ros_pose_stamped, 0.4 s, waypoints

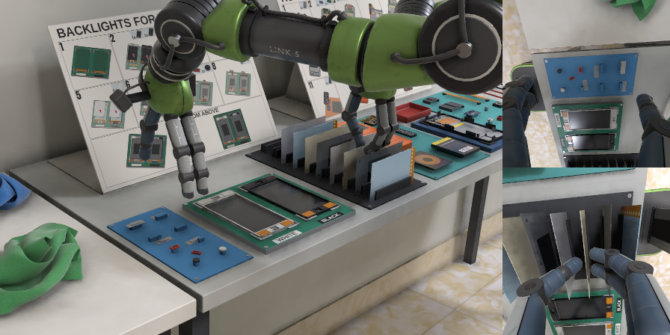R 404 -97 878, 0 0 -100, -100 0 0, 9, tips 0 -14 145, 12 13 147, -12 12 147. L 431 319 934, -1 0 -100, 99 -15 -1, 126, tips 0 75 145, 12 -74 147, -12 -74 147. Base. Camera -379 924 1366, 67 -63 -39, -68 -73 3
right_pose: {position: {x: 0.4036, y: -0.0971, z: 0.8776}, orientation: {x: 0.709, y: -0.706, z: 0.000, w: 0.001}}
right_gripper: {position: 0.0093}
right_thumb: {thumb_x: 0.0000, thumb_y: -0.0138, thumb_z: 0.1452}
right_index: {index_x: 0.0115, index_y: 0.0127, index_z: 0.1469}
right_middle: {middle_x: -0.0115, middle_y: 0.0125, middle_z: 0.1467}
left_pose: {position: {x: 0.4309, y: 0.3187, z: 0.9335}, orientation: {x: -0.758, y: -0.652, z: 0.002, w: 0.002}}
left_gripper: {position: 0.1261}
left_thumb: {thumb_x: 0.0000, thumb_y: 0.0752, thumb_z: 0.1454}
left_index: {index_x: 0.0115, index_y: -0.0741, index_z: 0.1465}
left_middle: {middle_x: -0.0115, middle_y: -0.0741, middle_z: 0.1465}
base: {forward: 0.0000, left: 0.0000, turn_left: 0.000}

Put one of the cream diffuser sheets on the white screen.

right_pose: {position: {x: 0.4034, y: -0.0972, z: 0.8776}, orientation: {x: 0.708, y: -0.706, z: 0.000, w: 0.000}}
right_gripper: {position: 0.0000}
right_thumb: {thumb_x: 0.0000, thumb_y: -0.0076, thumb_z: 0.1453}
right_index: {index_x: 0.0115, index_y: 0.0051, index_z: 0.1466}
right_middle: {middle_x: -0.0115, middle_y: 0.0053, middle_z: 0.1463}
left_pose: {position: {x: 0.4307, y: 0.3188, z: 0.9336}, orientation: {x: -0.758, y: -0.652, z: 0.002, w: 0.002}}
base: {forward: 0.0001, left: 0.0000, turn_left: 0.000}
